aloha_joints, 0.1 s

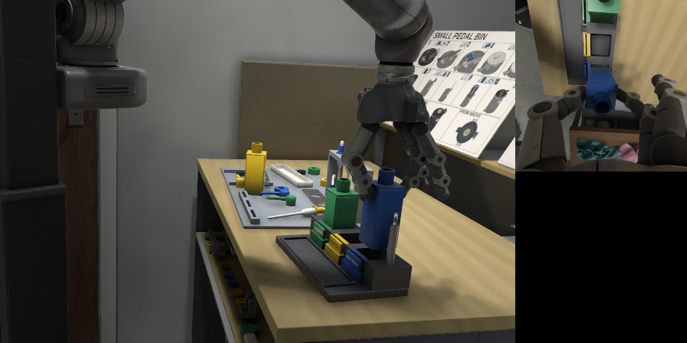R joints 79 50 18 78 -32 62 -51, 311 -612 998, 3 -1 -100, 91 -41 3, 44, tips 0 -35 176, 30 95 177, 0 33 178, -30 94 176. Torso joints 867. Base. Camera -450 -1146 1234, 64 73 -24, 76 -65 6
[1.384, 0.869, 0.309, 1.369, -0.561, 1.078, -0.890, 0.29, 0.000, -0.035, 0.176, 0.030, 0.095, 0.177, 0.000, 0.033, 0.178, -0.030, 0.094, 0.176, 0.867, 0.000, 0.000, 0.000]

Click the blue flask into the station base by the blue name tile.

[1.382, 0.879, 0.304, 1.378, -0.557, 1.048, -0.876, 0.19, 0.000, -0.022, 0.173, 0.030, 0.094, 0.177, 0.000, 0.013, 0.172, -0.030, 0.094, 0.176, 0.867, 0.000, 0.000, 0.000]
